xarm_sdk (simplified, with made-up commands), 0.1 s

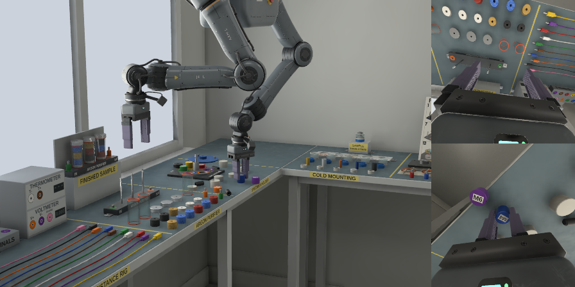R 72 -190 26, 0 0 -100, 50 87 0, 29. L 200 350 247, 0 0 -100, 0 100 0, 94. Base. Camera -930 2206 662, 41 -89 -19, -91 -42 -1
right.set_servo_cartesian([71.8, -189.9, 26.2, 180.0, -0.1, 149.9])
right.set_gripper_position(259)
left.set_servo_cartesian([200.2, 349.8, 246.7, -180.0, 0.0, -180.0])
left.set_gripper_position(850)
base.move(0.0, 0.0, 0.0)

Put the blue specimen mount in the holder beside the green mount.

right.set_servo_cartesian([72.3, -189.6, 27.1, 180.0, -0.1, 150.1])
right.set_gripper_position(2)
left.set_servo_cartesian([200.4, 349.9, 246.7, -180.0, 0.0, -180.0])
base.move(-0.2, -0.1, 0.0)
